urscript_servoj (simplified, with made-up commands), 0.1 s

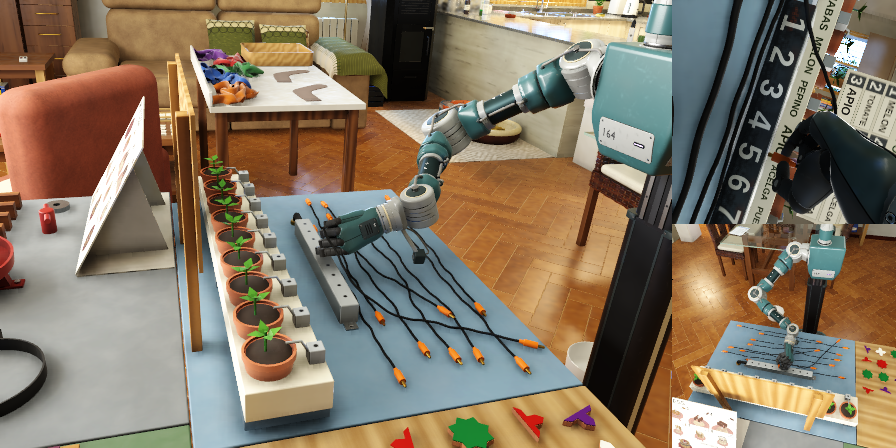R joints 46 39 -76 96 -18 -62 18, 648 -174 861, 61 -67 -42, 74 67 1, 0, tips 17 36 106, 18 56 109, 6 46 63, -10 43 56, -22 42 51. Torso joints 716. Base. Camera 998 841 1414, -32 -85 -42, -94 33 5
servoj([0.8090, 0.6832, -1.3204, 1.6671, -0.3221, -1.0738, 0.3208])
rq_move(255)
set_thumb([0.017, 0.036, 0.106])
set_index([0.018, 0.056, 0.109])
set_middle([0.006, 0.046, 0.063])
set_ring([-0.010, 0.043, 0.056])
set_little([-0.022, 0.042, 0.051])
set_torso([0.716])
set_base([0.000, 0.000, 0.0000])

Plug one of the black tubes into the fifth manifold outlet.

servoj([0.8027, 0.7091, -1.3320, 1.6686, -0.3282, -1.0073, 0.3219])
rq_move(254)
set_thumb([0.020, 0.056, 0.093])
set_index([0.024, 0.035, 0.094])
set_little([-0.021, 0.042, 0.051])
set_base([0.000, 0.000, -0.0001])
